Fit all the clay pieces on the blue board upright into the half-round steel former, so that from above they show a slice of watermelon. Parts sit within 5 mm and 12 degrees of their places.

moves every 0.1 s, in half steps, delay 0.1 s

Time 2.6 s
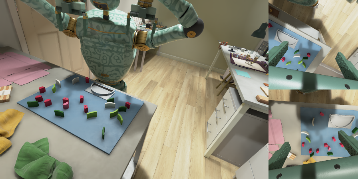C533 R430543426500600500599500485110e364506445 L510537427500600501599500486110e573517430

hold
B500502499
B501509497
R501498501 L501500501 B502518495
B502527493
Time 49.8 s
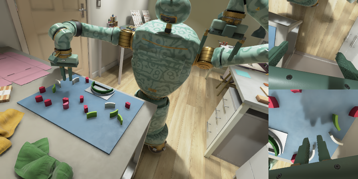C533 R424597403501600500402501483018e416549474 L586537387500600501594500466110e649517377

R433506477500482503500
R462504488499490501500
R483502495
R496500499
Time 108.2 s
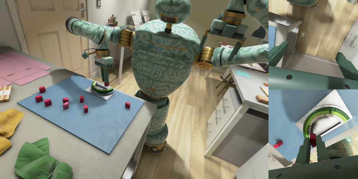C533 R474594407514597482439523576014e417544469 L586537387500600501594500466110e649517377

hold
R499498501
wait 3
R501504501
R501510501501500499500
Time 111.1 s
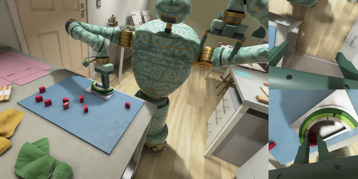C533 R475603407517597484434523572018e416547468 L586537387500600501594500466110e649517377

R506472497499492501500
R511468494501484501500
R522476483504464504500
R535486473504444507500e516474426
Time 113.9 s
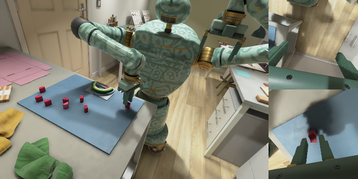C533 R505604381500600500437500422026e444534417 L586537387500600501594500466110e649517377

R499500501
R499498501499500501486
hold
hold
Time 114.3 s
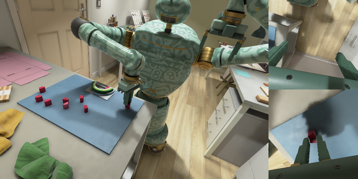C533 R504605381499600500437499422014e444535417 L586537387500600501594500466110e649517377

R501500501500500500497
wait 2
R500488503
R496474504500498500500
R480458514499490501500
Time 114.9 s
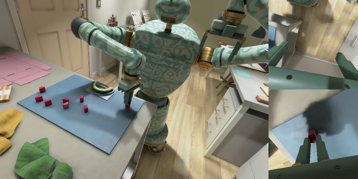C533 R504603381499600500438499422014e445534417 L586537387500600501594500466110e649517377

R459450527496478504500
R434456545490466507500e450462571
R416470557486458509500e435470595
R410486563485454507500
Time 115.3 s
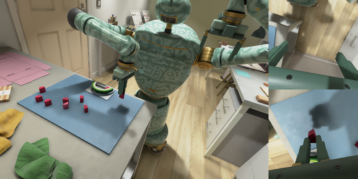C533 R494594388496600494454493412014e438527427 L587537387500600501594500466110e649517377

R409496565486452506500
R413502563486452506500
R423504556487458504500
R447504540490472502500
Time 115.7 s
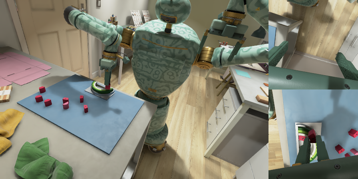C533 R475594402498598481487481403014e423529454 L586537387500600501594500466110e649517377

R471504522496484501500
R489502509499492501500
hold
hold
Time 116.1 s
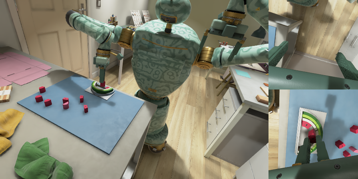C533 R469594406500597477499477403014e418535468 L586537387500600501594500466110e649517377

hold
R500504500500502500500
R501508501500504497500
R501514501
R500518503
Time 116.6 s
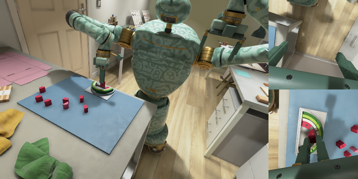C533 R470595406500597477497477403014e418535469 L586537387500600501594500466110e649517377

R500522500499496499500
R503522497499490499500
R506520497500484500500
R506516497500482500500
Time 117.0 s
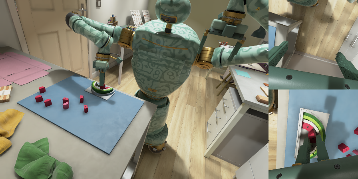C533 R470600406502597477500477403014e418538468 L586537387500600501594500466110e649517377

R504510499500486500500
R501506499
R500504500499498501500
R501504501499498501504
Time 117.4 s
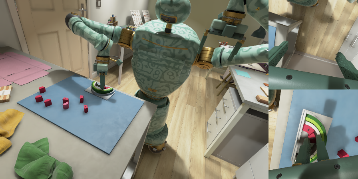C533 R471603405504597477509477403014e418539467 L586537387500600501594500466110e649517377

R501502501500500500500
hold
R499498501
hold
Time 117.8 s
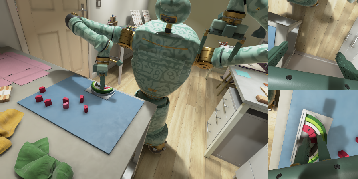C533 R471603405504597477510477403018e418539467 L586537387500600501594500466110e649517377

hold
hold
hold
hold
R501490501500500503500
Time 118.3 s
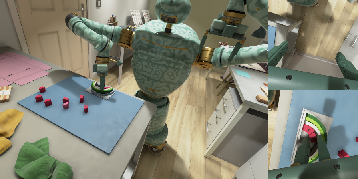C533 R470603405504597477510477403018e417539468 L586537387500600501594500466110e649517377

R500480500500500503508
R497470494500506503500
R494468486501516501500e508474486
R490474468506532500500
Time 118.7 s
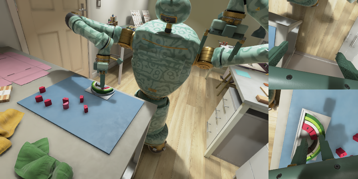C533 R470600405502597477508477403026e418537467 L586537387500600501594500466110e649517377

R484486451510550498500
R480496441511560497500
R478498437511564497500
R480498435510566496500
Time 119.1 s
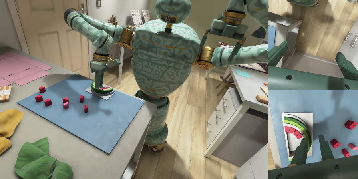C533 R467596395496599484476484404026e421532456 L586537387500600501594500466110e649517377

R481500437510566496500
R480504435508568494500
R481504437507566493500e522504449
R482506438506562491500e524502453
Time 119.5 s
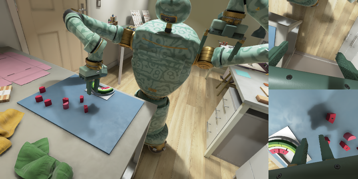C533 R462596381495600495431493428026e426531443 L586537387500600501594500466110e649517377

R484506442504556493500e521508459
R490504462503540494500
R494502480500522497500
R497500492499508499500
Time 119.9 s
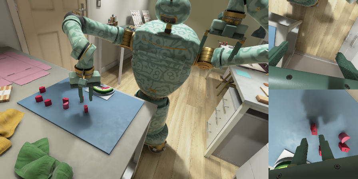C533 R459598369499600501408500461026e431533433 L586537387500600501594500466110e649517377

hold
hold
R500510503
R500520503
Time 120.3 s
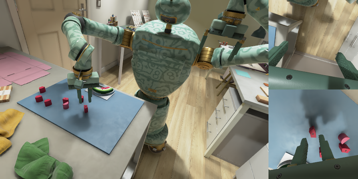C533 R459598368500600501407500464026e431533433 L586537387500600501594500466110e649517377

R500526500
R500524500
R501518501
R500512503
